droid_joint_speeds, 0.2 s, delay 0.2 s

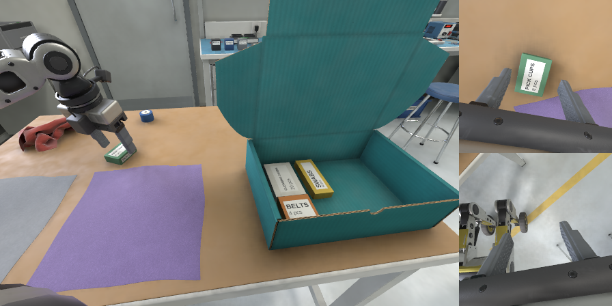R joints 170 82 -131 125 -58 115 -141, 260 -338 169, 0 1 -100, 14 -99 -1, 69. L joints 136 96 -122 116 87 -94 28, 355 440 41, 19 2 -98, 12 -99 0, 69. Torso joints 238. Base. Head 24 39. Camera 118 35 323, 71 32 -63, 41 -91 0

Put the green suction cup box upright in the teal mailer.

[0.00, 0.00, 0.00, 0.00, 0.00, 0.00, 0.00, 0.37, -0.08, 0.02, -0.05, 0.00, -0.06, 0.11, -0.01, 0.37, 0.000, 0.000, 0.000, 0.00, 0.00, 0.00]
